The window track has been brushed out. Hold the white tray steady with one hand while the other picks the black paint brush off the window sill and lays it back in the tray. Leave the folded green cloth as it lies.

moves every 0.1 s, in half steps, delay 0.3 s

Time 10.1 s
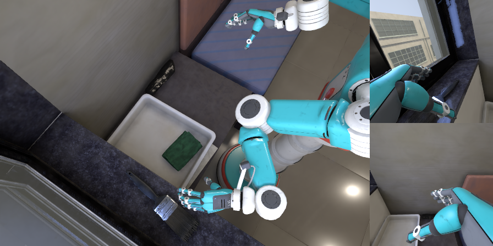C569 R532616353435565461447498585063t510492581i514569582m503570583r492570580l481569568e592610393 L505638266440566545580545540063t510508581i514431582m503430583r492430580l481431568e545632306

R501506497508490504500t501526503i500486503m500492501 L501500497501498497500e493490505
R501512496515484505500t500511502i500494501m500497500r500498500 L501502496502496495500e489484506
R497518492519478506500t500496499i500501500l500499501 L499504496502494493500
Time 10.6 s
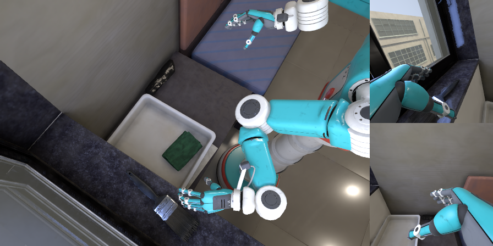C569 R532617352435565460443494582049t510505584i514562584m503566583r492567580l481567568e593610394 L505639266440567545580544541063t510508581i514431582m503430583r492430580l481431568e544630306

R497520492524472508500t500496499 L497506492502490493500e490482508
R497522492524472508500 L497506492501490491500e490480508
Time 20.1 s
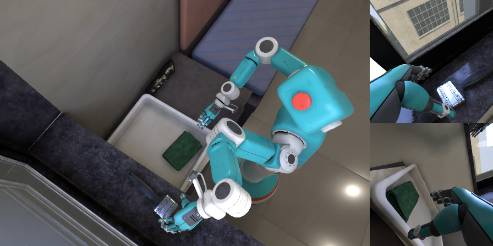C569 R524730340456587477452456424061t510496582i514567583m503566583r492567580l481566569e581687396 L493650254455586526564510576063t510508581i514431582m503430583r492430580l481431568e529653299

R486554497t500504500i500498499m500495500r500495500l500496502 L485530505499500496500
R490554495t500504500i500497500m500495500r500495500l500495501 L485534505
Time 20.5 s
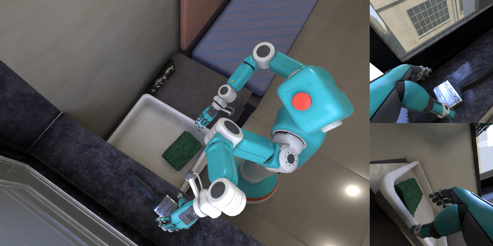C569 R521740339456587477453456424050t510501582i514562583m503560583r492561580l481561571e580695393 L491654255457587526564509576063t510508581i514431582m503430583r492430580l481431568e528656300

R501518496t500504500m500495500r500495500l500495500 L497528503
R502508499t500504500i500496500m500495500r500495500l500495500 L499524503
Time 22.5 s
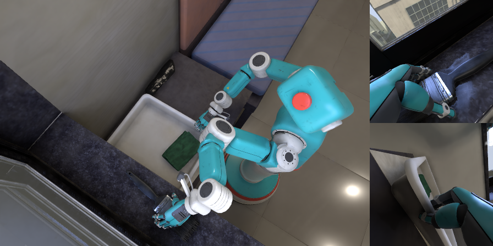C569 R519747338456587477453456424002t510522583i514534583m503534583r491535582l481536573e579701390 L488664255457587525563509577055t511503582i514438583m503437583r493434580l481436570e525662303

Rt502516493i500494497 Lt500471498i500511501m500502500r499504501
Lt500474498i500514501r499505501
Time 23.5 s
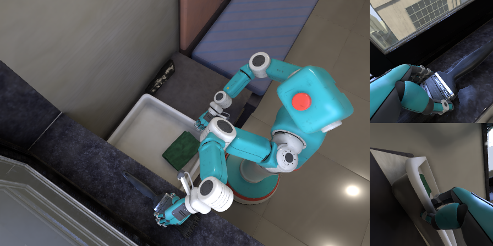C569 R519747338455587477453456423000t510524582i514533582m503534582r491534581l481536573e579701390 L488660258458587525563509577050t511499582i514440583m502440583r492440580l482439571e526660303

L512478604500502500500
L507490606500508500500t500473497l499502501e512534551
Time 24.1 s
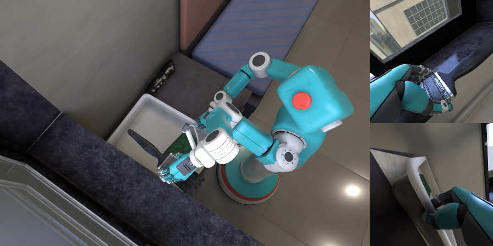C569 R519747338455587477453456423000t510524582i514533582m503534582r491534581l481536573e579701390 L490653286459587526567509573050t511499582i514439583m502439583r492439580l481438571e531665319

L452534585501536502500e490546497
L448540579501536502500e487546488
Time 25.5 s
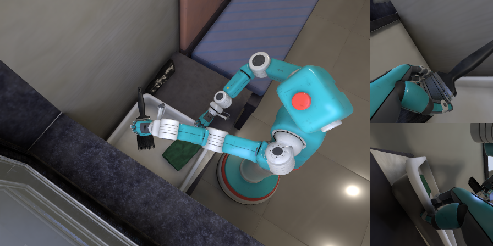C569 R519747338455587477453456423000t510523582i514533582m503534583r490534581l480535573e579701390 L464705328488587547599509509050t510499582i514439583m502439583r492439580l481439571e530706309

L497604503500510500500m500505500r501502500l500501500e512524481
Rr504490495 L499600503500506500500
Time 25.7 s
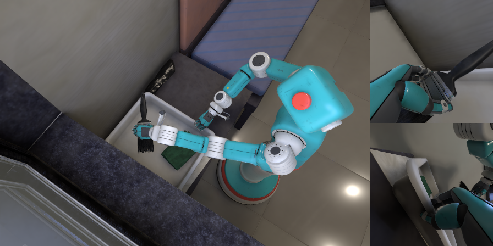C569 R519747338455587477453456423000t510523582i514533582m503534582r489533581l480535572e579701390 L463716328490587548600509504050t510499582i514439583m502439583r492439580l481439571e532712304

L501590502
Rt501516493r503491495 L503578501
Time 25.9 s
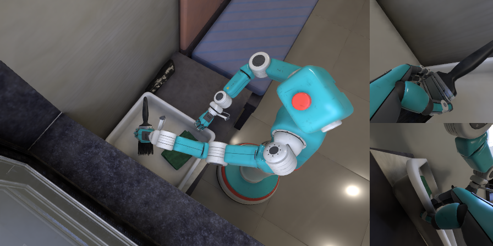C569 R519747338455587477453456423000t510523582i514533582m503534582r489533581l480535572e579701390 L463727329492587548600509500050t511499582i514439583m502439583r492439580l481438571e534715301

Rt500516493r499494496l503497499 L504568501
Rm500498499r498495496 L504556499
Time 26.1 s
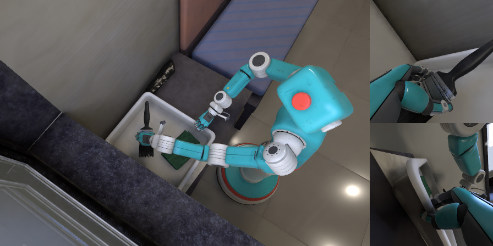C569 R519747338455587477453456423000t510523582i514533582m503534582r494533581l480535572e579701390 L462738329493587548600508499050t511499582i514440583m502439583r493439580l481439571e535717300

L504542499
Rt500515494r501492495 L504530501
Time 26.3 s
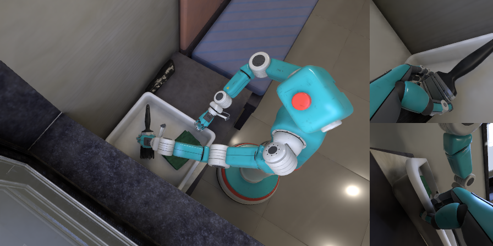C569 R519747338455587477453456423000t511524582i514533582m503534582r494533581l481535572e579701390 L462746329493587548600508499050t511499582i514440583m502439583r493439580l481439571e535717300

L504518501
L504510501
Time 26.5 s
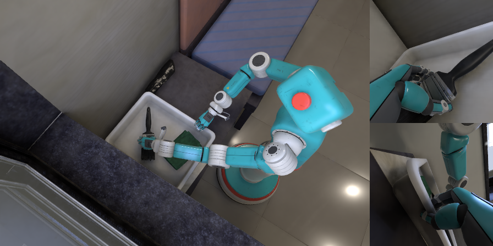C569 R519748338455587477453456423000t510524581i514533582m502534583r491534580l481535573e579701390 L462751329493587548600508499050t511499582i514440583m502439583r493439580l481439571e535717300

Rr504490495 L506506500500502500500l497501500
hold
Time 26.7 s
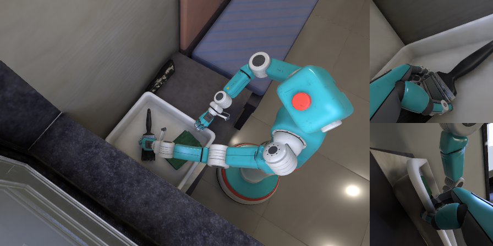C569 R519747338455587477453456423000t510524582i514533582m502534583r489533580l481535573e579701390 L462753329493587548600509499050t511500582i514440583m502439583r493440580l482438571e534716300

Rr503491495l503496498
Rr499495496
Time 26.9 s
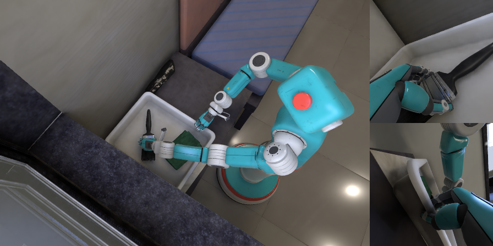C569 R519748338455587477453456423000t509524582i514533582m502534583r490533580l480535573e579701389 L462753329492587548600510499050t512500582i514440583m502439583r494440580l483438571e534716300

Ri500497499 Lt499483499i500509500m500503500l498501500
Rr501494496 L507502502t500497500i500502500m500501500r500501500l499500500
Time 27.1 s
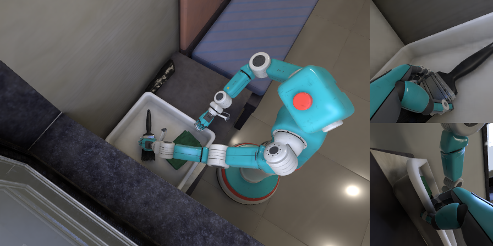C569 R519747338455587477453456423000t510524582i514533582m502534583r494533580l481535573e579701389 L462753329492587548600510499050t512500582i514440583m502440583r494440580l482438571e534716300

Lt500502500i500498500m500498500r500498500l500498499
Lt500504500i500496500m500496500r500496500l500497498
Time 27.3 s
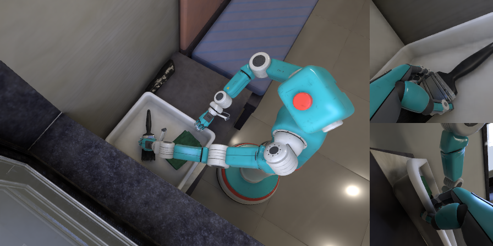C569 R519748338455587477453456423000t510524582i514534582m502534583r491534580l481535572e579701389 L462753329492587548600510499050t512500582i514440583m502440583r494440580l482438571e534715300

Rr501494497 L507496502t499505500i500494500m500492500r500493500l499494497
Rr501495497 L507488502t498505499i500495500m500494500r498493501l499494497
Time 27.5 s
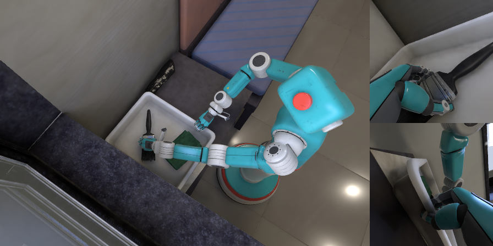C569 R519748338456587477453456423000t510524582i514534582m502534583r492534580l481535572e579701390 L462753329492587548600510499053t513501582i514439583m503439583r494440579l483437571e534716300

L504472501r498493500
L504450499t498501500i500499500l499499499
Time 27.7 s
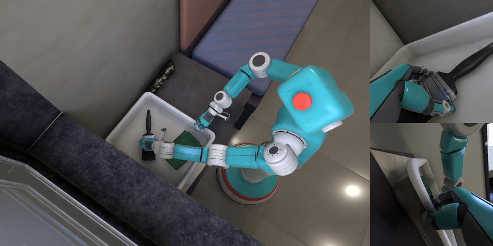C569 R519748338456587477453456423000t510524582i514534582m502534583r492534580l481535572e579701390 L462753329493587548600509499059t512504582i514435583m503436583r494437580l483436570e534716300

L503432501r499499500
Rr500496497 L501412504
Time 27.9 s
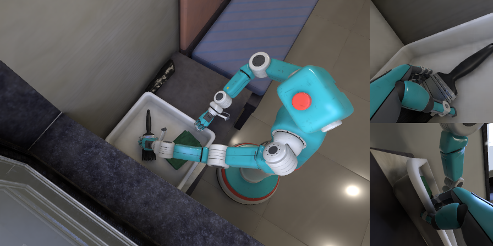C569 R519748338456587477453456424000t510524582i514534582m502534583r493534580l481535572e579701390 L462751329493587548600509499063t511506582i514432583m503432583r493432580l482432568e535716300

L499400504l500501501
Rl503496498 L497400503
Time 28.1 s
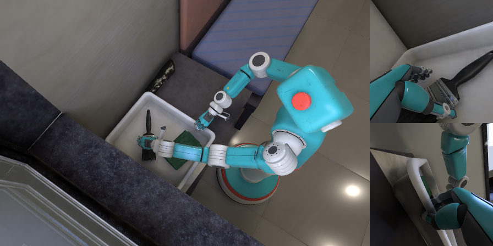C569 R519747338456587477453456423000t510524582i514534582m502534583r493534580l481535572e579701390 L462745329493587548600509499063t510507582i514432583m503432583r492430580l482432568e535717300

Rt501515495r500496498 L495412504
L497438503l500499500
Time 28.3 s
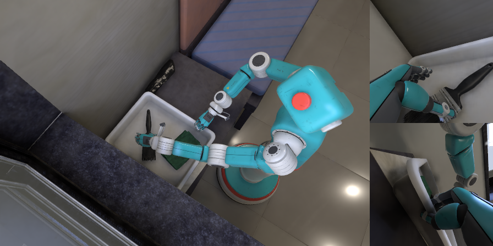C569 R519747338456587477453456424000t510524582i514534582m502534583r492534579l481535572e579701390 L461734330493587548600509499063t510507582i514432583m503432583r492431580l481432568e534715301

Rt501515494l503497499 L501464502
Rm501497498 L503484501
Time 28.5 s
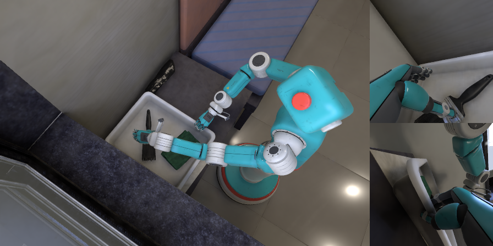C569 R519747338456587477453456424000t510524582i514534582m502534583r492534579l481535572e579701390 L460725330493587548600509499063t510507582i514432583m503432583r492431580l482433569e531712301

hold
Rt501514494
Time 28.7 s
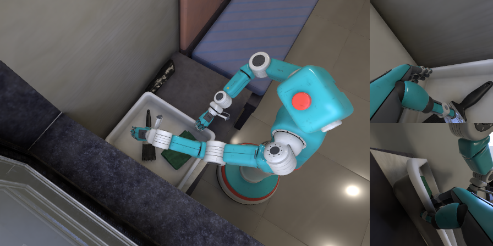C569 R519747338456587477453456424000t510524582i514534582m502534583r492535579l481535572e579701390 L460721330493587548600509499063t510507582i514432583m503432583r492431580l482433568e530710302

Rl502496498
hold
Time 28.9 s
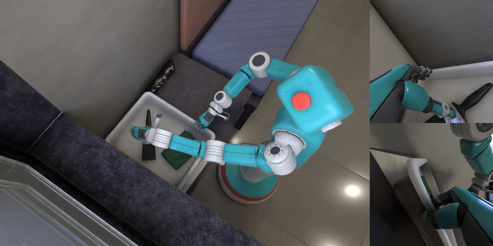C569 R519747338456587477453456424000t510524582i514534582m503534582r492535579l482536572e579701390 L460720330493587548600509499063t510507582i514432583m503432583r492431580l482433568e530710302

Rt501512496r501496498l501497499
Rt500505498i500499499m500499499r500498499l501499500
Rt500499500i500501500m500501500r500501500l500501500
Rt500497500i500503500m500503500r500503500l500503500
Rt500496500i500505500m500505500r500505500l500504500
Rt500486500i500516501m500515501r500513500l501514500
Rt500480500i500522501m500518501r500521501l500520500
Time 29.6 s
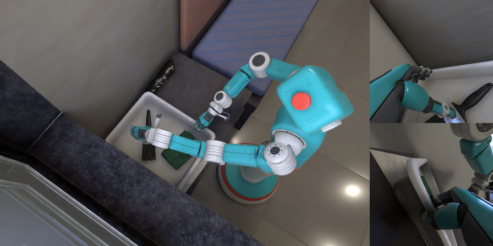C569 R519747338456587477453456424002t510522582i514535582m503535582r492535580l481536572e579701390 L460720330493587548600509499063t510507582i514432583m503432583r492431580l482433568e530710302

Rt500484500m500517500l501519499
Rm499512500r500512500l501510499
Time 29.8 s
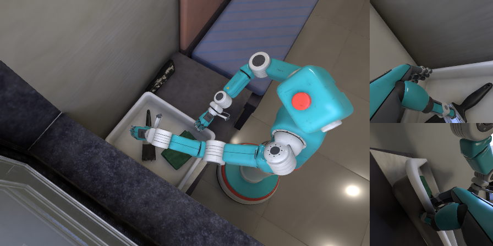C569 R519747338456587477453456424007t510520582i514537582m503538582r492538579l481539572e579701390 L460720330493587548600509499063t510507582i514432583m503432583r492431580l482433568e530710302

hold
hold
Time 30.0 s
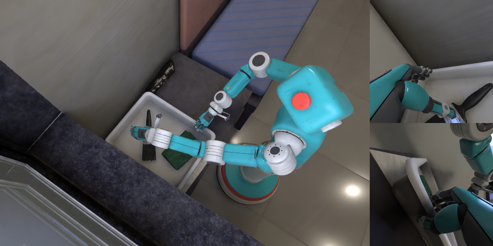C569 R519747338456587477453456424033t510508582i514552583m503550583r492551580l481553573e579701390 L460720330493587548600509499063t510507582i514432583m503432583r492431580l482433568e530710302

Ri500501500
hold
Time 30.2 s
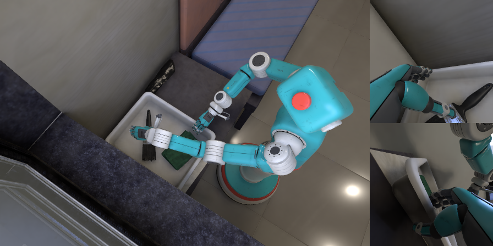C569 R519747338456587477453456424044t510503582i514558583m503557583r492558580l482559572e579701390 L460720330493587548600509498063t510507582i514432583m503432583r492431580l482433568e530710302

R505496502
R506490506
R508478510
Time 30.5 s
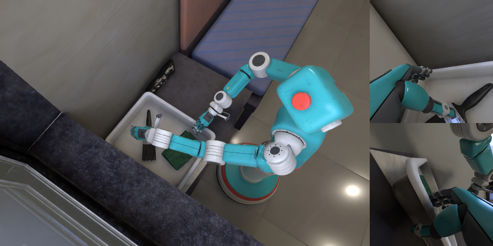C569 R519747338456587477453456424046t510502582i514559583m503559583r492559580l482559572e579701390 L460720330493587548600509498063t510507582i514432583m503432583r492431580l482433568e530710302

R508464510
R509450512
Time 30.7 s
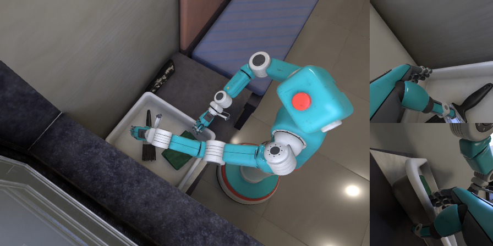C569 R519747339456587477453456424046t510502582i514559583m502559583r492559580l482559572e580700390 L460720330493587548600509498063t510507582i514432583m503432583r492431580l482433568e530710302

R506438517
R506434528
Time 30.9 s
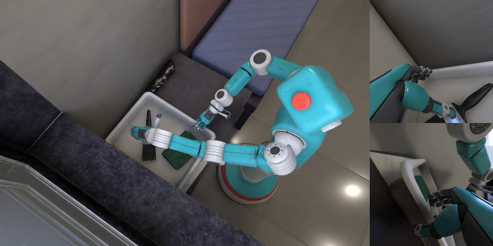C569 R520743340456587477453456424046t510502582i514559583m502559583r492559580l482559572e580697392 L460720330493587548600509498063t510507582i514432583m503432583r492431580l482433568e530710302

R507438536
R508452533
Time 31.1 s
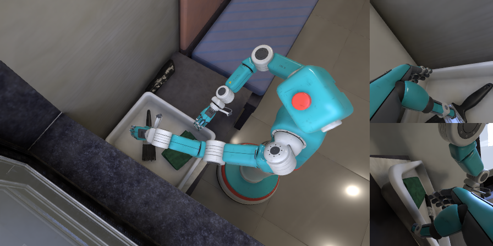C569 R520737342456587477453456424046t510502582i514559583m502559583r492559580l482559572e580692394 L460720330493587548600509498063t510507582i514432583m503432583r492431580l482433568e530710302

R506468523
R504484511
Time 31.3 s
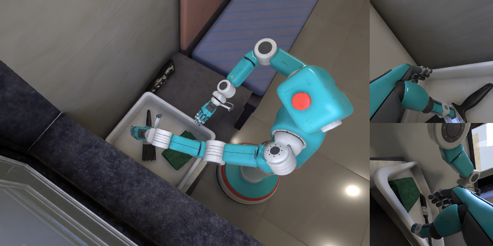C569 R521730346456587477453456424046t510502582i514559583m502559583r492559580l482559572e582685397 L460720330493587548600509498063t510507582i514432583m503432583r492431580l482433568e530710302

R503494503
hold
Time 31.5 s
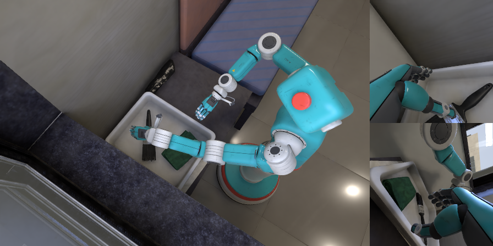C569 R521727348456587477453456424046t510502582i514559583m502559583r492559580l482559572e583681398 L460720330493587548600509498063t510507582i514432583m503432583r492431580l482433568e530710302

hold
hold
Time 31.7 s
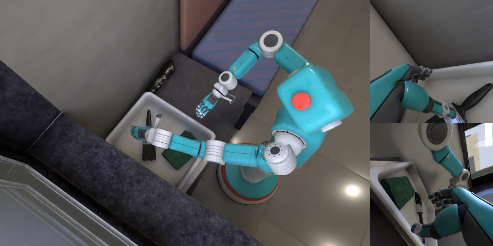C569 R521726349456587477453456424046t510502582i514559583m502559583r492559580l482559572e583681398 L460720330493587548600509498063t510507582i514432583m503432583r492431580l482433568e530710302

hold
hold
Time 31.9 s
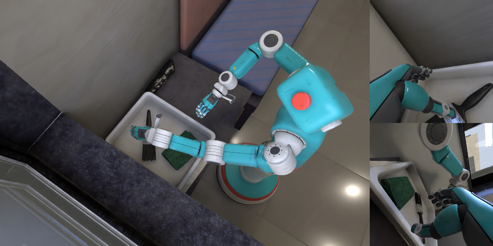C569 R521726349456587477453456424046t510502582i514559583m502559583r492559580l482559572e583681398 L460720330493587548600509498063t510507582i514432583m503432583r492431580l482433568e530710302

hold
hold
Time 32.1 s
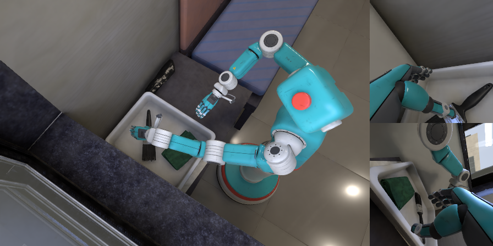C569 R521726349456587477453456424046t510502582i514559583m502559583r492559580l482559572e583681398 L460720330493587548600509498063t510507582i514432583m503432583r492431580l482433568e530710302

hold
hold
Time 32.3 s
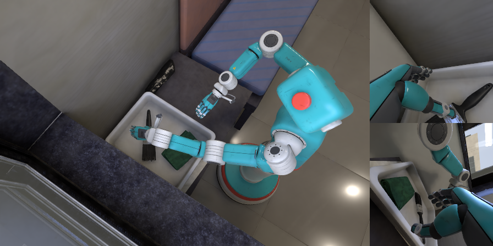C569 R521726349456587477453456424046t510502582i514559583m502559583r492559580l482559572e583681398 L460720330493587548600509498063t510507582i514432583m503432583r492431580l482433568e530710302

hold
hold
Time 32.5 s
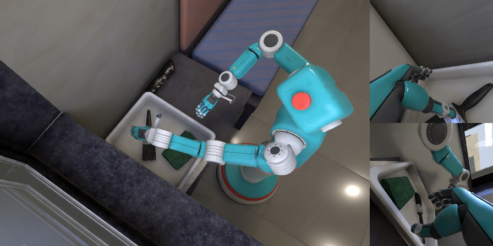C569 R521726349456587477453456424046t510502582i514559583m502559583r492559580l482559572e583681398 L460720330493587548600509498063t510507582i514432583m503432583r492431580l482433568e530710302

done
